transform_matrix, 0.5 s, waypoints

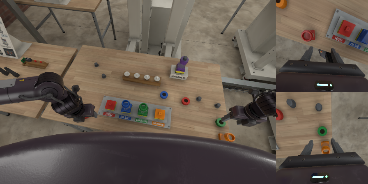R 294 -445 102, 0 0 -100, -17 -99 0, 62. L 291 257 98, 8 0 -100, 11 -99 1, 62. Base. Head 2 62. Camera 118 2 694, 47 2 -88, 4 -100 0
right matrix: 0.985 -0.170 -0.003 0.294 -0.170 -0.985 -0.001 -0.445 -0.003 0.002 -1.000 0.102; gripper: 0.062
left matrix: 0.990 0.112 0.081 0.291 0.112 -0.994 0.004 0.257 0.081 0.005 -0.997 0.098; gripper: 0.062
base: 0.000 0.000 0.000
head: 0.039 1.077

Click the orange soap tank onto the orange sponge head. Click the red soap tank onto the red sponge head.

right matrix: 0.985 -0.170 -0.004 0.294 -0.170 -0.985 -0.001 -0.445 -0.003 0.002 -1.000 0.102
left matrix: 0.984 0.180 0.005 0.271 0.180 -0.984 0.003 0.278 0.006 -0.002 -1.000 0.103
